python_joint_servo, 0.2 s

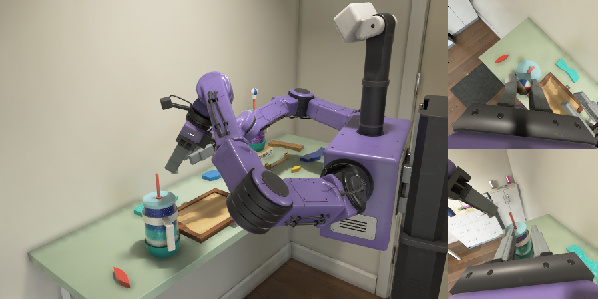R joints 101 21 89 106 -132 -29 -108, 494 191 229, 44 87 -22, 89 -45 -4, 34. L joints 146 70 69 120 50 122 26, 459 319 262, 48 21 -85, 39 -92 -1, 27. Torso joints 565. Base. Camera -101 1101 659, 44 -82 -36, -89 -46 -3
right.servo_j([1.758, 0.366, 1.547, 1.856, -2.305, -0.500, -1.889])
right.gripper.move(0.034)
left.servo_j([2.549, 1.216, 1.211, 2.102, 0.869, 2.131, 0.459])
left.gripper.move(0.027)
torso.move(0.565)
base.move(0.000, 0.000, 0.000)

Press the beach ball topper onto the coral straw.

right.servo_j([1.978, 0.550, 1.418, 1.993, -1.952, -0.585, -1.937])
left.servo_j([2.522, 1.197, 1.221, 2.072, 0.890, 2.081, 0.458])
left.gripper.move(0.018)
